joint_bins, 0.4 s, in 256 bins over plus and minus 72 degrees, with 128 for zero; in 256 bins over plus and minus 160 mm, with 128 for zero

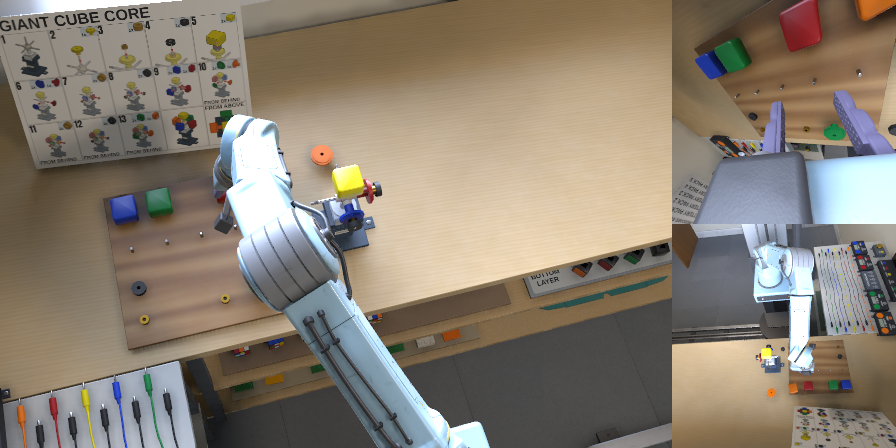R joints -27 57 -25 81 38 53 -26, 673 194 124, 12 28 -95, -16 -94 -30, 50. Torso joints 552. Base. Camera 82 234 1336, 36 -16 -92, -28 -96 6

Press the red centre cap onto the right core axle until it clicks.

126 154 115 83 99 158 145 176 128 128 128 128
